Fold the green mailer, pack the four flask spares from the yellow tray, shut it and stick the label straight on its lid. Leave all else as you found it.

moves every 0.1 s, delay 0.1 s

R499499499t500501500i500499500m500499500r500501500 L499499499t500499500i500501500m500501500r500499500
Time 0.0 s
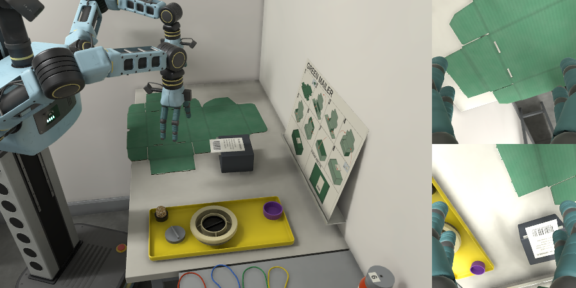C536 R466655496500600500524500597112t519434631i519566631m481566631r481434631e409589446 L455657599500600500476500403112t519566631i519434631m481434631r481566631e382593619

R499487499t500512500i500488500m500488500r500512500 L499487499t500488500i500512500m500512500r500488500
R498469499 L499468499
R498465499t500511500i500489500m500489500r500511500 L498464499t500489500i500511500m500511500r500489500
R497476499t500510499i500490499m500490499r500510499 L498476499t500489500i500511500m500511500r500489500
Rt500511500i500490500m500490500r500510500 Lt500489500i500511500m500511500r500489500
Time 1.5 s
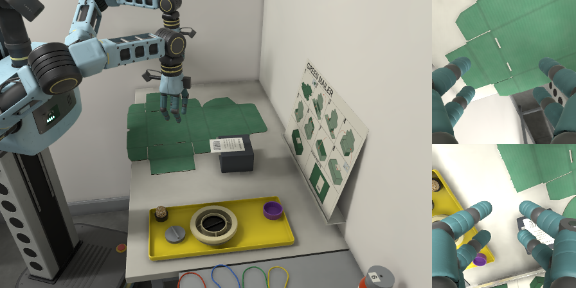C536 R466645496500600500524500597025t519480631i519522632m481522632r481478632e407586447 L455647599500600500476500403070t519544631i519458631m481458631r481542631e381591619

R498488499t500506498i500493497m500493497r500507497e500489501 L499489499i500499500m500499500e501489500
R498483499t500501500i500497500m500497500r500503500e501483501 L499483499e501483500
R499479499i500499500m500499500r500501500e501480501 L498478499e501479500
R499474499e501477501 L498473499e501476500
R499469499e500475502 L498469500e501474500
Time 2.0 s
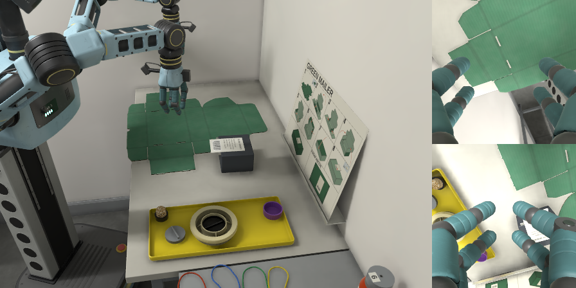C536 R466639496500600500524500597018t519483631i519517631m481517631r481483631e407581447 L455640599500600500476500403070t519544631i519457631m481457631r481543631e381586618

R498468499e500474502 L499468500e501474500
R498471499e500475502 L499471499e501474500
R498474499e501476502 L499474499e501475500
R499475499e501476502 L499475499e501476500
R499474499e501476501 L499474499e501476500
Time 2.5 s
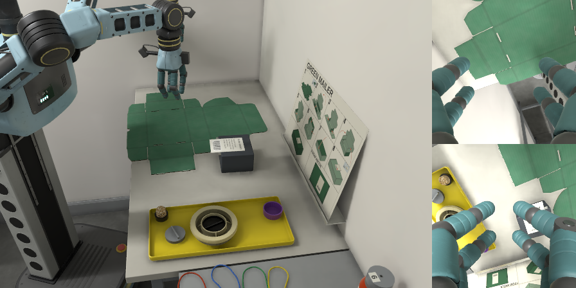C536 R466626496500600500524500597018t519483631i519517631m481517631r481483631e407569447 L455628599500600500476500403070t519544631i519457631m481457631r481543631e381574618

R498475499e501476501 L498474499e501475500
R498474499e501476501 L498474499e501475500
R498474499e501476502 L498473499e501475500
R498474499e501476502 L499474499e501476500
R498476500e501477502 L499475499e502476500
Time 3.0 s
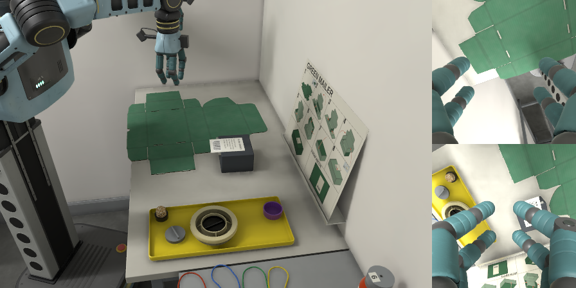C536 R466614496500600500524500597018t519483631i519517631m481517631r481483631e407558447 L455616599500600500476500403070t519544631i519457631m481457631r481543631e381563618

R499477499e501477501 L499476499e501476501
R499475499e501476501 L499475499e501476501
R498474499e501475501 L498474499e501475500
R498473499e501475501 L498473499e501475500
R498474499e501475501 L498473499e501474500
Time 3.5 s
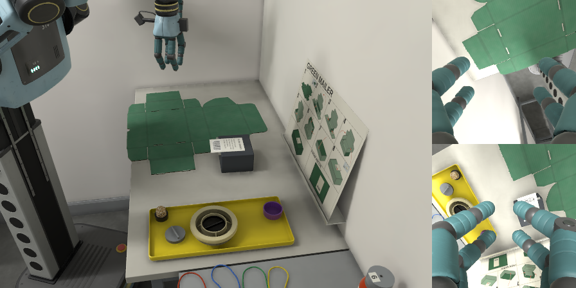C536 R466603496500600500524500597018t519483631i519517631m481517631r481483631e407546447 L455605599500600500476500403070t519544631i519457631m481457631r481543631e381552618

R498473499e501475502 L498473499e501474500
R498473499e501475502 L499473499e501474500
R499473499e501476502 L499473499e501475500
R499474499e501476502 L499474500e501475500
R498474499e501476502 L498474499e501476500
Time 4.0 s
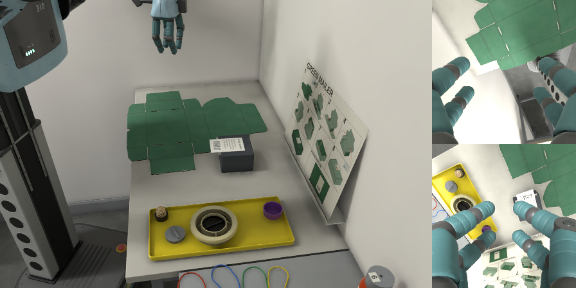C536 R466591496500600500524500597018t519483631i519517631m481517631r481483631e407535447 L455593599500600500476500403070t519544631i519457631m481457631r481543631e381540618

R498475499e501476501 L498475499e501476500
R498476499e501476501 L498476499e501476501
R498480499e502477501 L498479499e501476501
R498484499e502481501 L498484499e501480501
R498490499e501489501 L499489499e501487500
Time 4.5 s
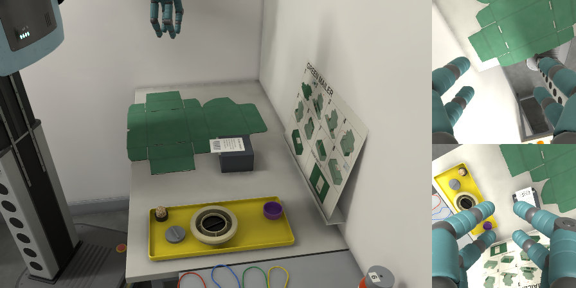C536 R466581496500600500524500597018t519483631i519517631m481517631r481483631e407523447 L455583599500600500476499403070t519544631i519457631m481457631r481543631e381529618

hold
R499498499
hold
hold
hold
hold
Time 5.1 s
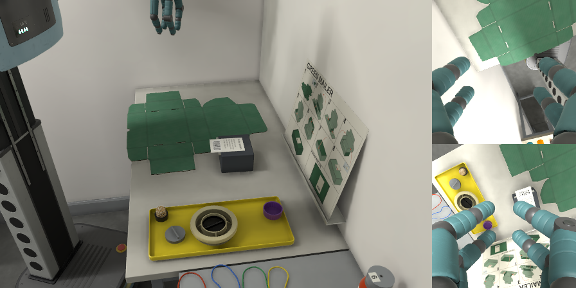C536 R466579496500600500524500597018t519483631i519517631m481517631r481483631e407520447 L455581599500600500476500403070t519544631i519457631m481457631r481543631e381525618

L501501499500502499500
L508504499499506497500
L518509499499511495500e513515508
L529515498498516492500e520523510
L539521496498521489500e525533512
L548527493498526486500e529541511
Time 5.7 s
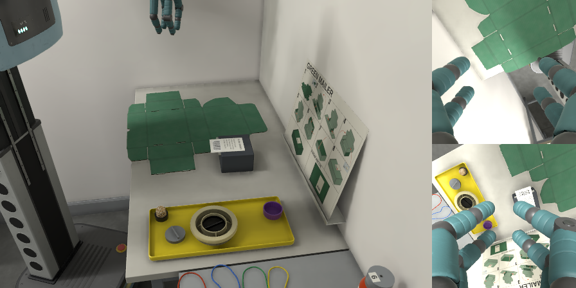C536 R466579496500600500524500597018t519483631i519517631m481517631r481483631e407520447 L461584599505600498465500406070t519544631i519457631m481457631r481543631e385530620

L555533489498529483500e533550509
L559539485499532480500e533558506
L562545480500533478500
L562550475502534477500
L560557470504533477500e533575484
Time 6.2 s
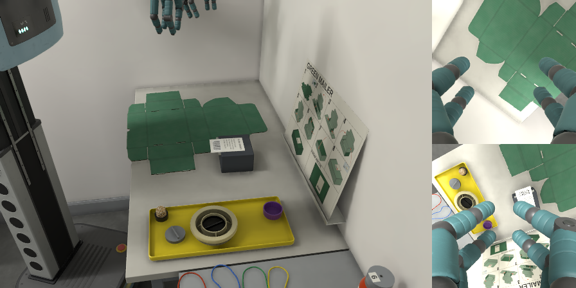C536 R466579496500600500524500597018t519483631i519517631m481517631r481483631e407520447 L486600594526596488429511431070t519544631i519457631m481457631r481543631e399552624

L555563466506532477500e528578476
L548568461507531477500e522579467
L539571456509529478500e516575460
L528573450511527480500e510572453
L518573446512525482500e504566448
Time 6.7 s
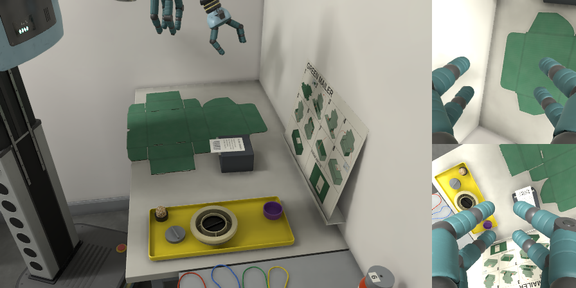C536 R466579496500600500524500597018t519483631i519517631m481517631r481483631e407520447 L511628579547585476413541474070t519544631i519457631m481457631r481543631e412586613

L509570443513523484500e499559445
L501565442513522486500e496550445
L495558442512520488500e493541447
L490549446511518491500e492532451
L488540452509515493500e492524458
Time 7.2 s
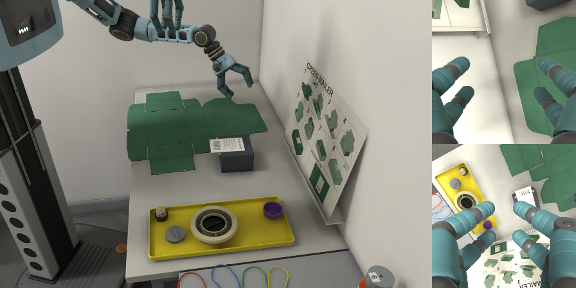C536 R466579496500600500524500597018t519483631i519517631m481517631r481483631e407520447 L517659554556578472422561514070t519544631i519457631m481457631r481543631e412611590

L488530460508512494500e493518466
L490521470506509496500e495512475
L492512481e497507484
L496505491501502499500
hold
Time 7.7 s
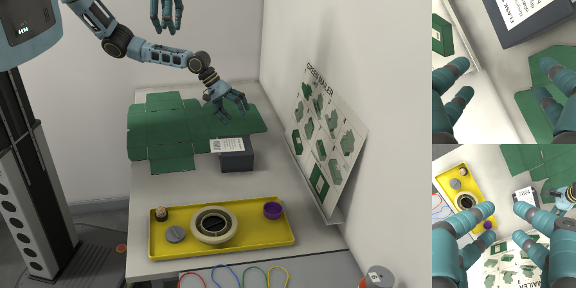C536 R466579496500600500524500597018t519483631i519517631m481517631r481483631e407520447 L513672538557577471431564534070t519544631i519457631m481457631r481543631e408619576

L499499499
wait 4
L498498499
hold
L498498499
hold
hold
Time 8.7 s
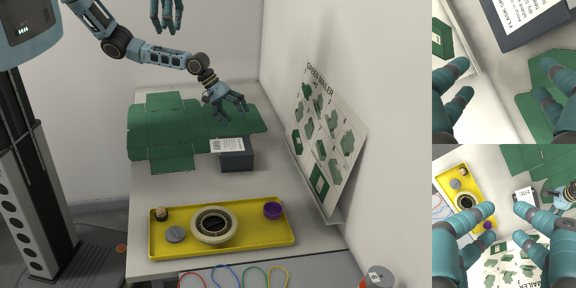C536 R466579496500600500524500597018t519483631i519517631m481517631r481483631e407520447 L512673537557577470432564534070t519544631i519457631m481457631r481543631e408619575

hold
B500500504
B501500513
B502501525
B503501538
L499499501 B504501550
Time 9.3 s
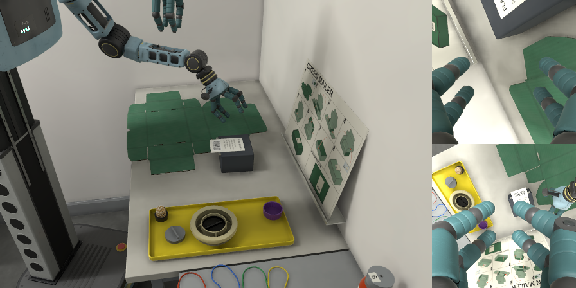C536 R467579502500600500519500598018t519483631i519517631m481517631r481483631e409520449 L511673545559577474430564531070t519544631i519457631m481457631r481543631e406619577

B505502560
B505502567
B505502572
B505502576
B506502577
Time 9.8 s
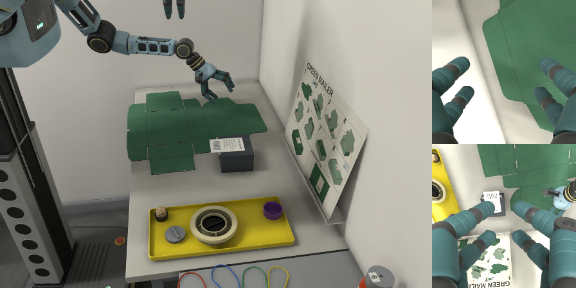C536 R467579532500600500495500600018t519483631i519517631m481517631r481483631e423520465 L499673584563577488425564513070t519544631i519457631m481457631r481543631e390619589

B506502576
B506502573
B505502567
B504502559
B504502550
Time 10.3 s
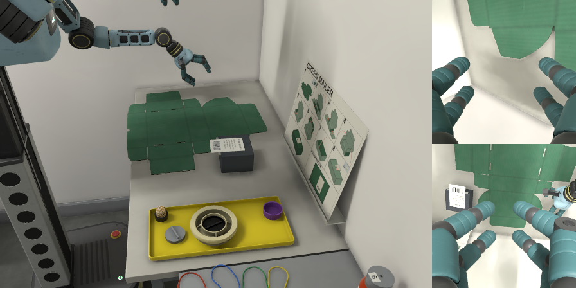C536 R459579563500600500469500595018t519483631i519517631m481517631r481483631e434520488 L476673622564577505424564493070t519544631i519457631m481457631r481543631e369619598

B503501539
B502500527
B501500514
hold
hold
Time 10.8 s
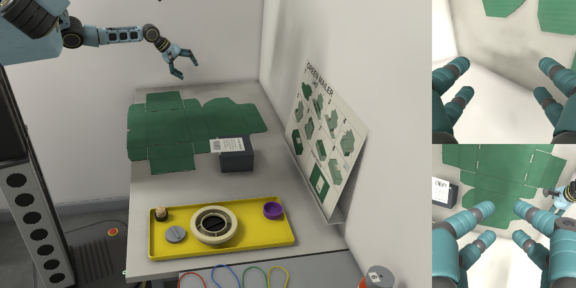C536 R453579575500600500459500591018t519483631i519517631m481517631r481483631e437520499 L464673636563577512425564484070t519544631i519457631m481457631r481543631e358619600

hold
hold
hold
R499500499
R498503500501497501500
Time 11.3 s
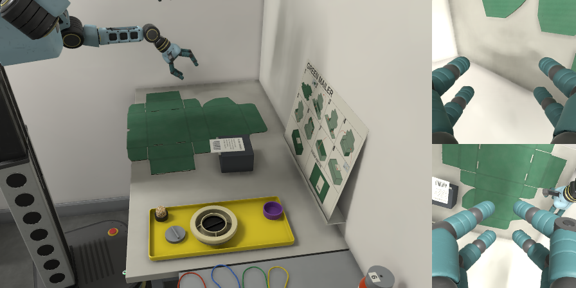C536 R453579575500600500459500591018t519483631i519517631m481517631r481483631e437520499 L464673635563577512425564485070t519544631i519457631m481457631r481543631e358619601

R495508503504492503500
R491514508506487506500
R488519512510481508500
R484524517513476510500e514518500
R479527521518471511500e516521499
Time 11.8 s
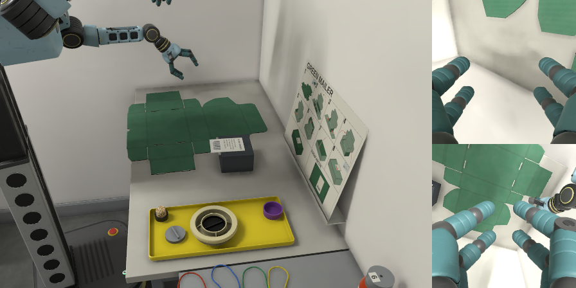C536 R450585579492599508444489582018t519483631i519517631m481517631r481483631e440523499 L464673635563577512425564485070t519544631i519457631m481457631r481543631e358619601

R474529524522468511500e518526498
R470529526527466511500e521532496
R467527529533465509500e522536494
R466523530539465507500e522541492
R467518530544468504500e521544490
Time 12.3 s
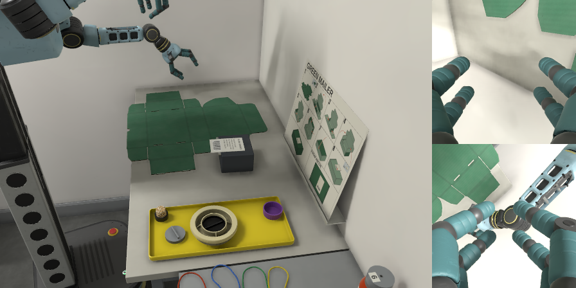C536 R437597592466588533417455533018t519483631i519517631m481517631r481483631e448535498 L464673635563577512425564485070t519544631i519457631m481457631r481543631e358619601

R470512529548472501500e520551488
R475507528552478497500e518555484
R482502525554485491500e514557483 Le502499500
R492499521554493486500e510557479
R503498515551502480500e506560477
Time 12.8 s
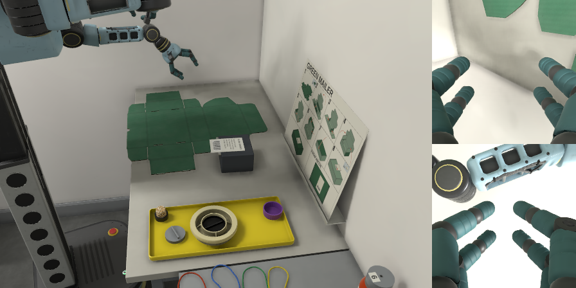C536 R425601606449550570415461465018t519483631i519517631m481517631r481483631e456556493 L464673635563577512425564485070t519544631i519457631m481457631r481543631e359618600

R515500509547511475500e501562476
R526504502540519471500e496562472
R535510493532525467500e491560471
R541517484522529465500e487557469
R545525475512532463500e483554468
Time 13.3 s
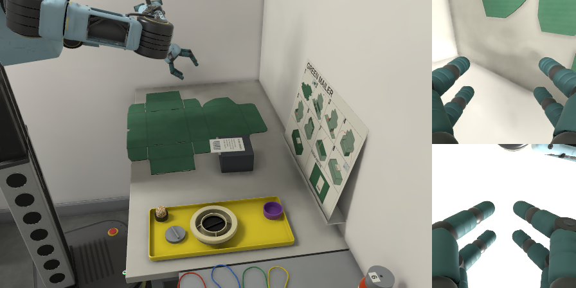C536 R435602609480511597405522478018t519483631i519517631m481517631r481483631e457581482 L464673635563577512425564485070t519544631i519457631m481457631r481543631e358619601

R547533466501534463500e479550467
R549542455491535465500e476546465
R551553440481536470500e473542461
R553567420470538479500e471537455
R550577401463538490500e471529451
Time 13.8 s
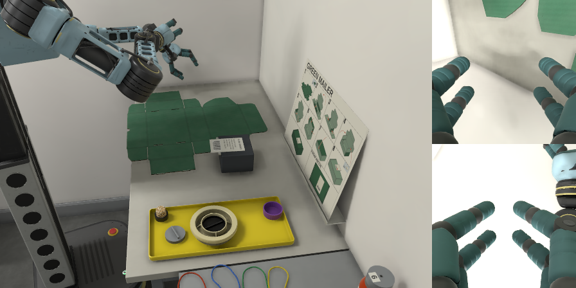C536 R459619591536515592429569517018t519483631i519517631m481517631r481483631e448602466 L464673635563577512425564485070t519544631i519457631m481457631r481543631e358619601

R538580389459535500500e472521450
R522575387459529506500e475513453
R507565392460524509500e477507459
R497553402463518510500e481503465
R490541416468514510500e484501472
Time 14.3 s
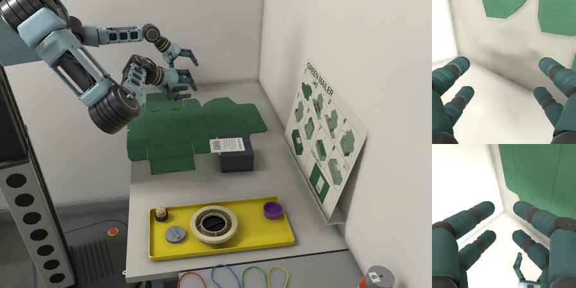C536 R472653543568559544434575502018t519483631i519517631m481517631r481483631e437611444 L464672635563577512425564485070t519544631i519457631m481457631r481543631e359619601

R487530431474510509500e487500478
R488520448480507507500e491499485
R491511466486504505500e494499491
R495505482
hold
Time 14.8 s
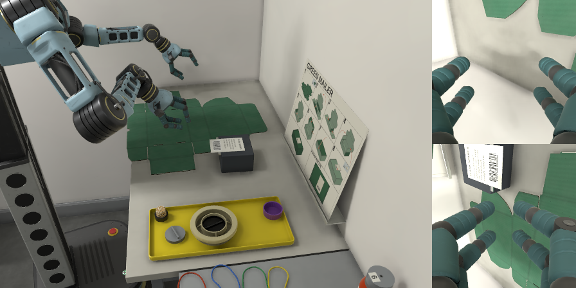C536 R468664517564576513425565486018t519483631i519517631m481517631r481483631e431610434 L464672635563577512425564485070t519544631i519457631m481457631r481543631e359619601

hold
hold
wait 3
R498499499
hold
hold
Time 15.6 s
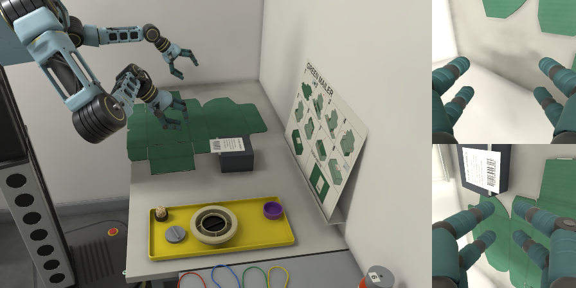C536 R468664516563577512425564486018t519483631i519517631m481517631r481483631e431610434 L464672635563577512425564485070t519544631i519457631m481457631r481543631e359619601

hold
R508518501 L501515499500501500500
R516537502 L503531499
R522550504 L503543499
R523553504 L501542499501501500500
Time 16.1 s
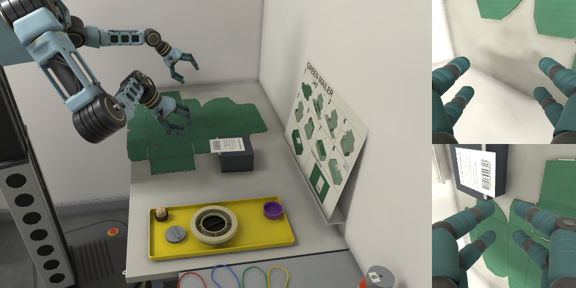C536 R471672516563576512425564486018t519483631i519517631m481517631r481483631e431611435 L465679635563577512425564485070t519544631i519457631m481457631r481543631e361619600

R522553504 L499529499
R520550503
R513533501
R506516500
hold
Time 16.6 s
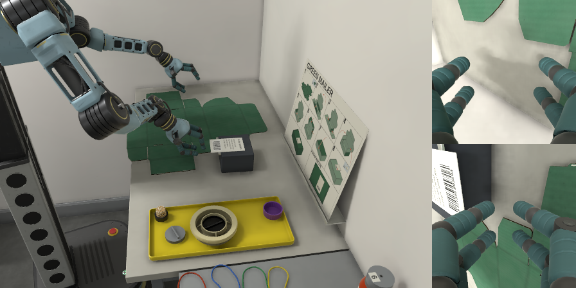C536 R480693518563576512425564486018t519483631i519517631m481517631r481483631e430616445 L465689635563576512425565486070t519544631i519457631m481457631r481543631e365618599

hold
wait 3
L499499500
L499500500
hold
hold
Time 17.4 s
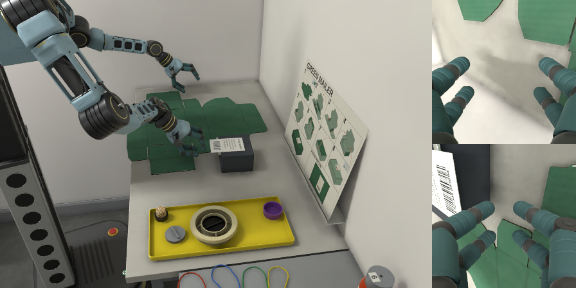C536 R480693518563577512425564486018t519483631i519517631m481517631r481483631e430616445 L465689635563577512425564486070t519544631i519457631m481457631r481543631e366618599

hold
R500503499 L500502499
R501506499 L500505499
R501508499 L500508499
R501509500 L499509499
R501509500 L499509499
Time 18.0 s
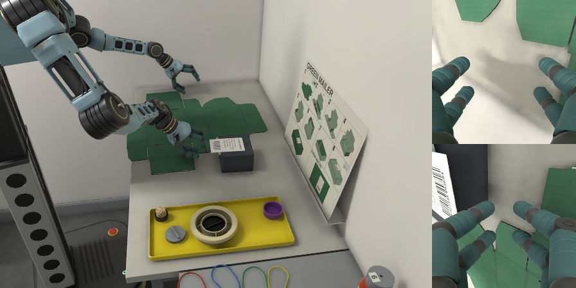C536 R481695518563576512425564486018t519483631i519517631m481517631r481483631e429616446 L465691635563576512425564486070t519544631i519457631m481457631r481543631e367618599

R501509499 L500508499
R501508499 L500508499
R501509499 L500508499
R502509500499500500500 L499509499
R502509499 L499508499
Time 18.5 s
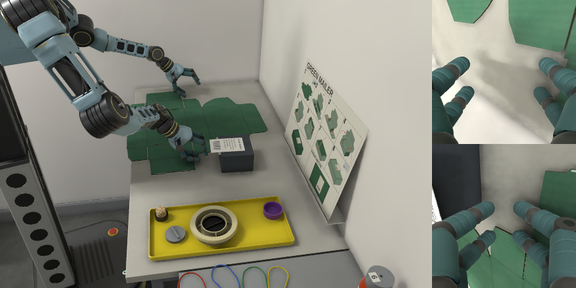C536 R482699518563576512425564486018t519483631i519517631m481517631r481483631e429617448 L466695635563576512425565486070t519544631i519457631m481457631r481543631e370617598

L499505499
hold
R501503499500500501500m500504501
Ri500504502 Lt500504500r500503500
Ri500505502m500506502 Lt500505500r500504501
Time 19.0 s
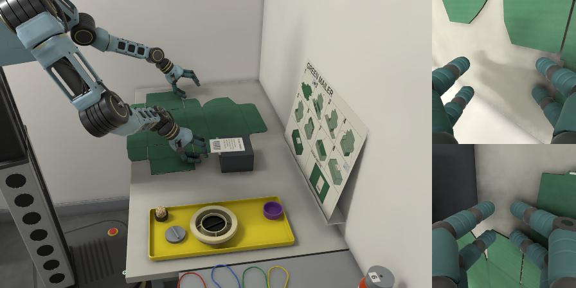C536 R482701518563577512425564486015t519483631i519514630m481514630r481483631e429618450 L465697635563577512425564486067t519540631i519457631m481457631r481541631e373615598

R500502500i500506502 L500503499
R497501501i500507502m500507502 L497502496t500506500r500505501
R491500502m500508503 L492501493
R480500501i500508502 L484501491t500507500r500506500
R470500498500501500500i500509502m500509503 L475501490r500507500
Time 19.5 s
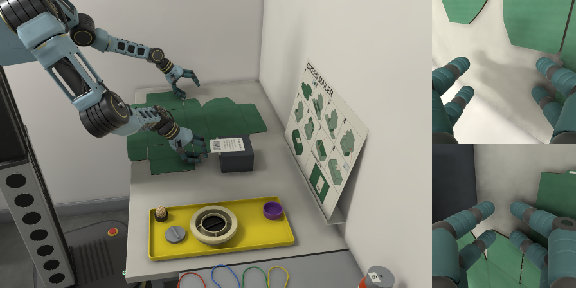C536 R481701518563577511424564486015t519483631i519514630m481514630r481483631e429618450 L465696634563577512425564486068t518541631i519457631m481457631r481541632e371617598

R464500494 L468501491500501500500t500508499r500507499
R463501493500502500500i500508502m500509502 L467501491r500507499
R464502493i500508502m500509502 L468502493500502500500r500507499
R464502493m500509502 L469503493t500506500
R464502493500501500500m500509502 L469503493500502500500
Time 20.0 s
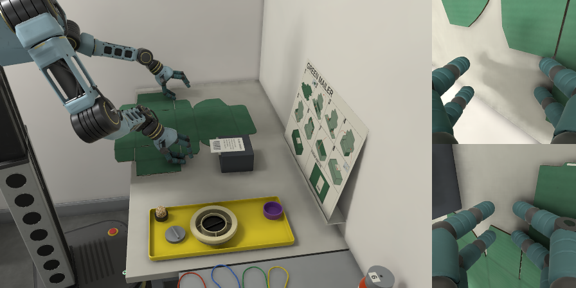C536 R467700517563577511424564487018t519483631i519517631m481516631r481483631e424619446 L453696631563577511424564487071t519544631i519457631m481457631r481544631e355621597

R465502493i500508503 L470503493
R475502495500501500500m500510502 L478503495
hold
hold
hold
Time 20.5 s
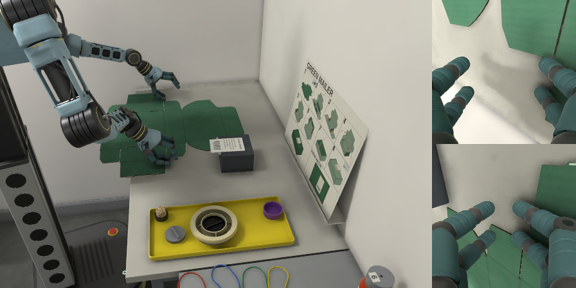C536 R456700514564576510425565488017t519483631i519516631m481517631r481483631e419620443 L443696629564576510424565488070t519543631i519457631m481457631r481544631e344622596

R501493498i500509502 L500493500
R500485500499500502500t500495500i500515501m500515501r500495500 L501485501500502500500t500498500i500504500m500504500r500498500
R488483513498500509500t500491500i500519500m500519500r500491500 L501482500503512500500t500487500i500519499m500519499r500480499
R472488527498500516500i500507499m500507499 L499486497507524500500t500472496i500537492m500537492r500460492
R461493538497500522500i500499499m500498499 L497491495509532501500t500465491i500548482m500548482r500449482
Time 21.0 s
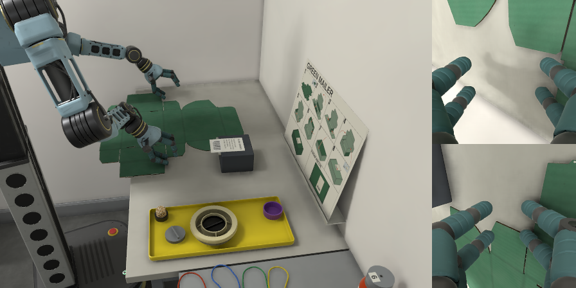C536 R455697515561579509422561487034t519479631i519529633m481529632r481479631e420620442 L444692629564577508424564492064t519542631i519461631m481461631r481542631e343621598

R458496541496501524500i500494499m500494499 L495494495509535501500t500506500i500489501m500489501r500509501
R457497542496500525500 L496494495509535501500t500518503
R457497541496500526500 L497494494509535501500r500531507
R457497541497500525500 L497493493510535501500
R458497540497500525500m500499500 L497493492510536501500
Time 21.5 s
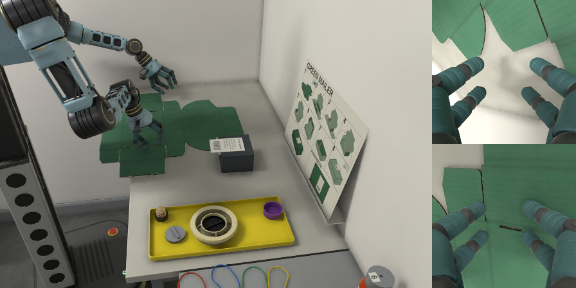C536 R436695533529596504406529485037t519474631i519527631m481527631r481474631e418623457 L443690627561578487431561539052t519536631i519468631m481468631r481532631e343614610

R461501537497500520500 L497493493510536501500
R465506534498500515500 L497493493509535501500
R470512529499500509500 L497493493509535501500
R476515524 L498493493510535501500
R485514514 L498493492510535501500
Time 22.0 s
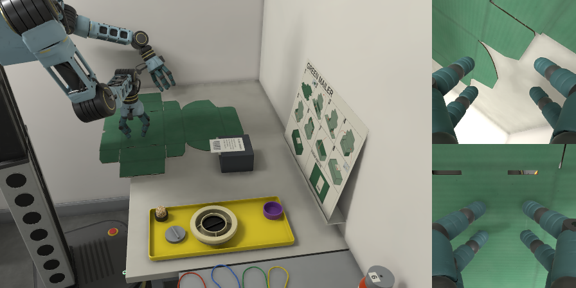C536 R418697550501600499401501485037t519474631i519527631m481527631r481474631e414624476 L441687623548582469463551578061t519539631i519462631m481462631r481538631e350611614

R493512506 L498493493509533501500
R499510500 L499494494506523501500
R500509498501500499500
R499508498501500495500 L499499498
R498507498502500491500t500499500
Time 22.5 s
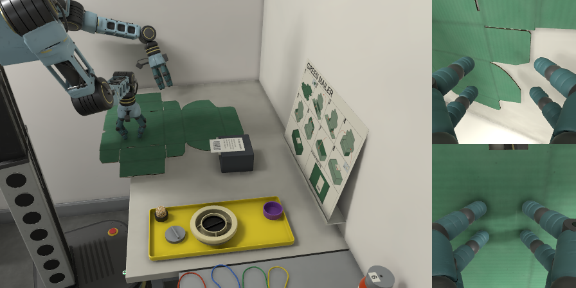C536 R415702554500600500401500485036t519474631i519527631m481527631r481474631e411623481 L440685621532587462499541591061t519539631i519462631m481462631r481538631e357608616

R498507498502500488500
R498507498502500487500
R499507498502500487500
R499507498502500487500m500500501 L501501499
R499507498502500487500 L504508494496501499500
